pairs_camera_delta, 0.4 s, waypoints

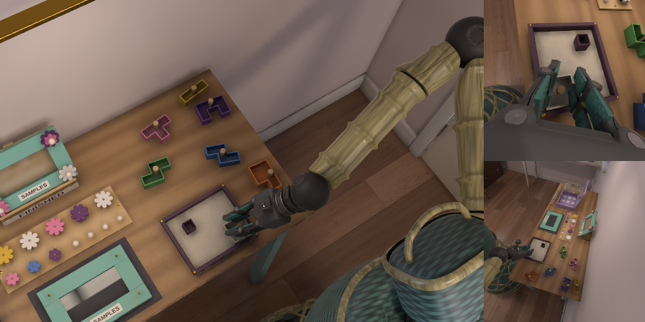R -14 154 1546, -71 38 59, -16 -91 39, 26. Camera 1532, 10 -40 -91

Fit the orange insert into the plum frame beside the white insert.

position x=+0 y=-1 z=-2 rotation rx=+0.3 ry=+0.4 rz=+0.6
